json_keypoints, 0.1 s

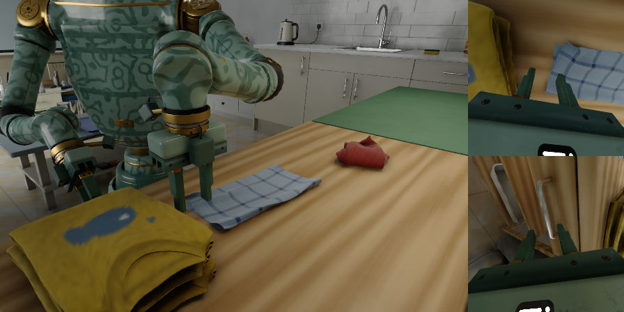R 514 98 729, 42 58 -70, 41 57 71, 40. L 595 325 823, -3 3 -100, -73 68 4, 40. Base. Camera 1030 444 1083, -92 -11 -38, -13 99 1
{"right": {"points": [463.5, 28.8, 813.5, 501.8, 80.8, 708.0, 526.6, 114.8, 750.9]}, "left": {"points": [598.7, 321.8, 942.5, 572.8, 345.1, 823.8, 616.6, 304.5, 821.3]}, "base": [0.0, 0.0, 0.000]}

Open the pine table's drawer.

{"right": {"points": [462.7, 28.2, 813.8, 501.0, 80.3, 708.3, 525.8, 114.3, 751.2]}, "left": {"points": [585.6, 338.9, 937.7, 559.3, 361.9, 819.0, 603.6, 321.9, 816.5]}, "base": [-0.2, 0.0, 0.000]}
